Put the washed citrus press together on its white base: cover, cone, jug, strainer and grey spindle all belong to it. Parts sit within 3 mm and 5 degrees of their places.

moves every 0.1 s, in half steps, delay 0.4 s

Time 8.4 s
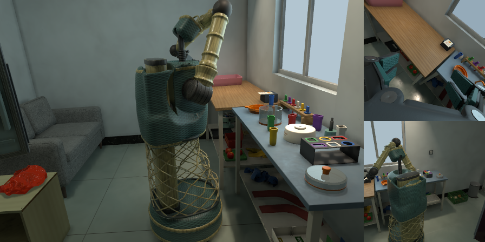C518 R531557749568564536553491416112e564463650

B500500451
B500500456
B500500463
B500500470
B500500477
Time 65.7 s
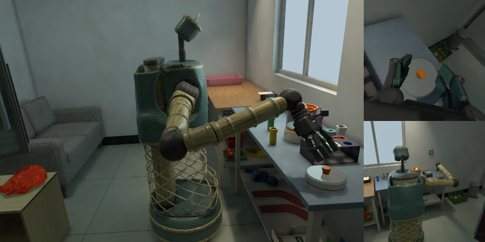C518 R624607454543576451424500435067e485597471

hold
R500502498
R500504496
R500504494
hold
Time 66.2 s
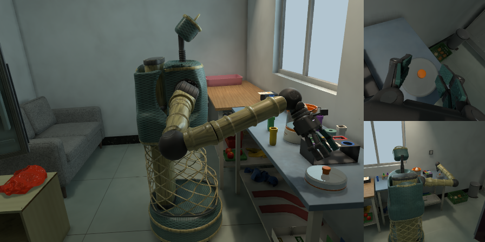C518 R624607455543576450424500435067e485597471

hold
hold
R506516490500500500490
R512530482
R512542482
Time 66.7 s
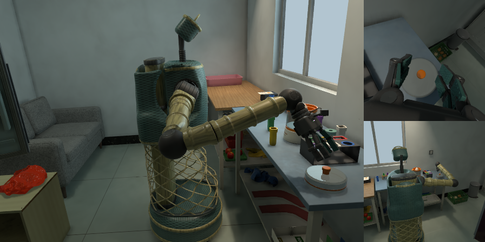C518 R624607454543576450424500435067e484598471

R508548490
R502542498
R500530502
R500516506
hold
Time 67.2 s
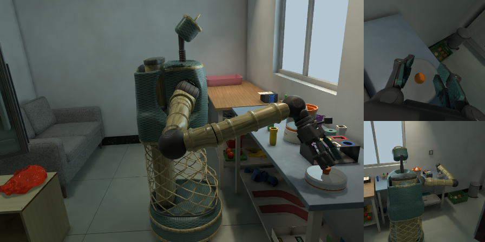C518 R626617450542576451424500435057e484598471

hold
hold
hold
hold
R500496506
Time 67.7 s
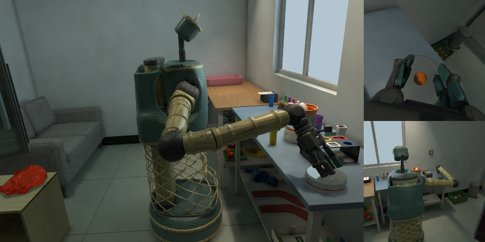C518 R626621449543576451424500435057e484599471

R500494508
hold
R500500504
hold
hold
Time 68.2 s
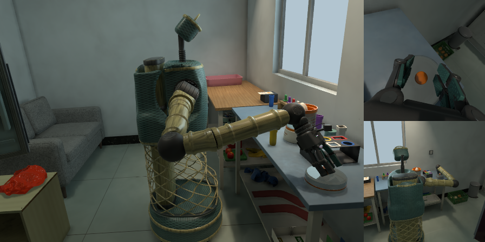C518 R626620451543576450424500435057e484598471

R498502498500500500460
R498502498500500500460
R500500500500500500460
R500500500500500500461
hold
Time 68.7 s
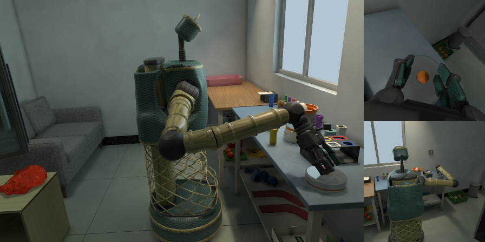C518 R626620451543576450424500435056e484599471

hold
hold
hold
R502476504
R502450510
R506424528500498500500
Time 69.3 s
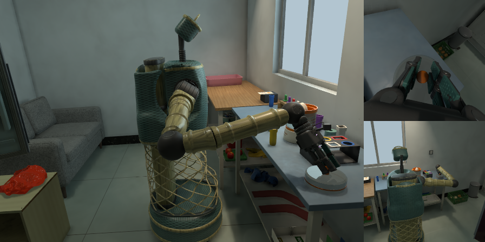C518 R626620451543576450424500435026e483599471

R510412548500496500500
R514410570498492500500
R518416586498488500500
R520426596500484500500
R522434602500482500500
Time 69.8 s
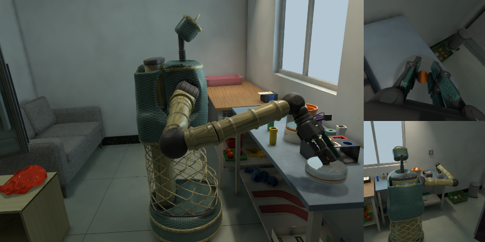C518 R627607455543576451425501434026e487594470

R522442606500480500500
R522448606500480500500
R524454606500480500500
R524460604502480500500
R524462602502480500500
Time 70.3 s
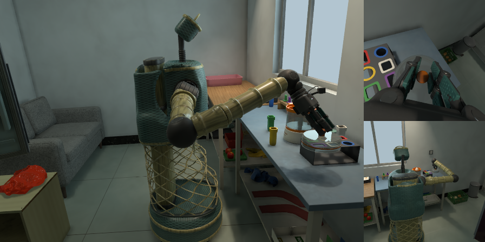C518 R632590477549575456434500425026e494583468

R522464600502478500500
R522466598502478500500
R522466596502480500500
R524462602502480500500
R524460608502480500500
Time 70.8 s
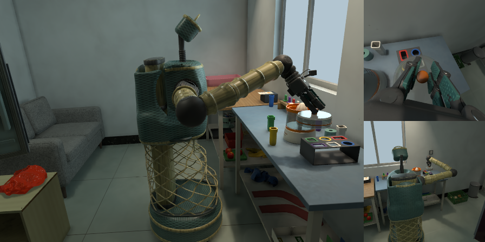C518 R639576509557575467450499413026e505562469

R522458610502480500500
R522460608500482498500
R522468600500486498500
R522478592502490500500
R518496576502494500500
